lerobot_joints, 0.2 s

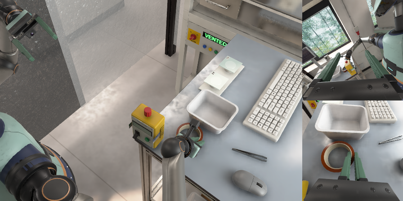R joints 71 80 -75 118 -129 56 53, 515 -370 1017, 71 -5 -71, -7 -100 0, 10. L joints 60 34 -6 117 -52 76 -36, 302 84 1353, -16 -98 -7, -91 17 -39, 80. Torso joints 383. Camera 23 -551 1888, 48 39 -79, 63 -77 0
{"right_j1.pos": 70.8, "right_j2.pos": 80.1, "right_j3.pos": -75.3, "right_j4.pos": 118.3, "right_j5.pos": -129.3, "right_j6.pos": 56.3, "right_j7.pos": 53.2, "right_grip.pos": 12, "left_j1.pos": 60.1, "left_j2.pos": 34.0, "left_j3.pos": -6.3, "left_j4.pos": 116.8, "left_j5.pos": -52.4, "left_j6.pos": 76.2, "left_j7.pos": -35.7, "left_grip.pos": 100, "t1.pos": 383.0}

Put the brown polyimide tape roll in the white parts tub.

{"right_j1.pos": 75.4, "right_j2.pos": 80.2, "right_j3.pos": -76.6, "right_j4.pos": 118.6, "right_j5.pos": -126.3, "right_j6.pos": 58.4, "right_j7.pos": 51.7, "right_grip.pos": 0, "left_j1.pos": 59.8, "left_j2.pos": 34.0, "left_j3.pos": -6.2, "left_j4.pos": 116.9, "left_j5.pos": -52.4, "left_j6.pos": 76.2, "left_j7.pos": -35.7, "left_grip.pos": 100, "t1.pos": 383.9}
